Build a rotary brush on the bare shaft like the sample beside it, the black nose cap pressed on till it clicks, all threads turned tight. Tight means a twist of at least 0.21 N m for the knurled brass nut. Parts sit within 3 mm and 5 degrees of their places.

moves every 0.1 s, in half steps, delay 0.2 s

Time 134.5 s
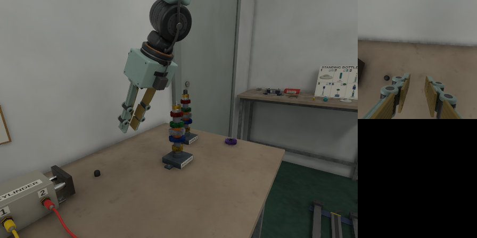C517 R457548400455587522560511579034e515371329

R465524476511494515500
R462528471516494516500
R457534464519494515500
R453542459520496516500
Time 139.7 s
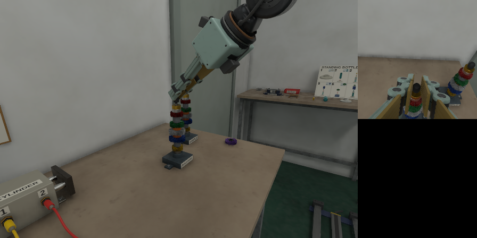C517 R499522401445564553569500572016e548356317

R497502500
hold
hold
R499508502
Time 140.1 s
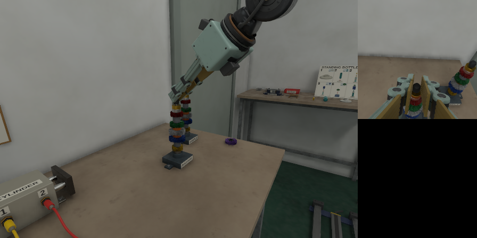C517 R499523401445565553569500572016e548357318

R499514502
R497522500
R497528500
hold
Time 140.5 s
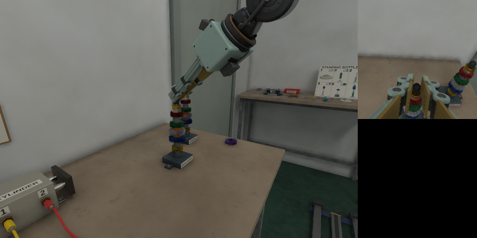C517 R499523401444564553569500572016e548357319

hold
hold
hold
R499514502495500496500
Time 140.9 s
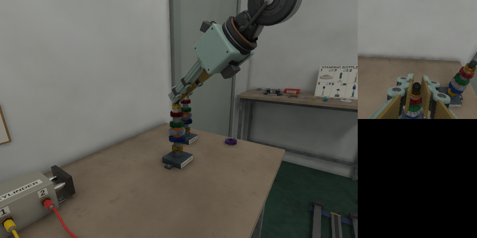C517 R499524400443563553569500573017e549358320

R499506502
R499500502
R500498500
R500496500
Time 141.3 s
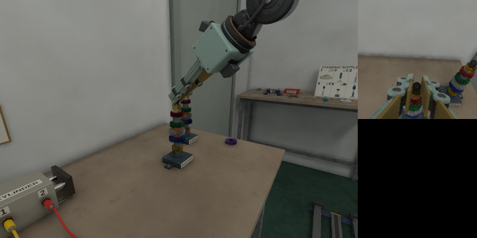C517 R499524401444565552569500573016e548358319

hold
hold
R500496500502502501517
hold
